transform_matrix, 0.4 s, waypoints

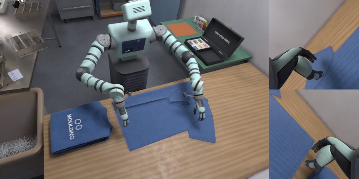R 658 -248 102, -9 0 -100, 100 1 -9, 37, tips 13 14 104, 18 64 105, 3 64 105. L 765 212 76, 14 -1 -99, -99 6 -14, 40, tips 13 -13 104, 17 -66 105, 4 -66 105. Base. Camera 1157 -393 985, -61 25 -75, 34 94 3
right matrix: -0.011 0.996 -0.086 0.658 1.000 0.011 0.002 -0.248 0.003 -0.086 -0.996 0.102; gripper: 0.037; thumb: 0.013 0.014 0.104; index: 0.018 0.064 0.105; middle: 0.003 0.064 0.105
left matrix: -0.059 -0.989 0.138 0.765 -0.998 0.058 -0.012 0.212 0.003 -0.138 -0.990 0.076; gripper: 0.040; thumb: 0.013 -0.013 0.104; index: 0.017 -0.066 0.105; middle: 0.004 -0.066 0.105
base: 0.000 0.000 0.000

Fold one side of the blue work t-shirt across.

right matrix: -0.011 0.996 -0.084 0.658 1.000 0.011 0.001 -0.248 0.002 -0.084 -0.996 0.102; index: 0.017 0.064 0.105
left matrix: -0.060 -0.989 0.138 0.766 -0.998 0.059 -0.012 0.212 0.004 -0.139 -0.990 0.076; middle: 0.003 -0.066 0.105
base: 0.094 0.000 0.000
